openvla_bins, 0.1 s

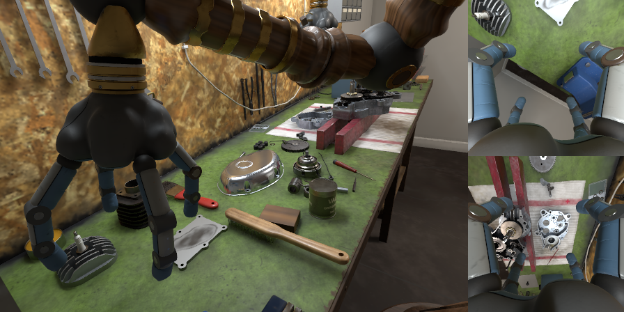R 302 -342 975, 8 91 41, -10 -40 91, 157, tips 0 -91 179, 86 0 179, 0 86 179, -86 0 179. L -138 97 353, -5 94 33, 75 -18 63, 157, tips 0 91 179, 85 0 179, 0 -85 179, -85 0 179. Camera 387, -10 -91 -41

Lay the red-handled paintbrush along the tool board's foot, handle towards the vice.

128 128 128 128 128 128 184 128 130 128 126 128 128 128 126 128 130 128 128 127 126 138 125 139 137 183 128 126 128 125 128 128 128 131 128 131 128 128
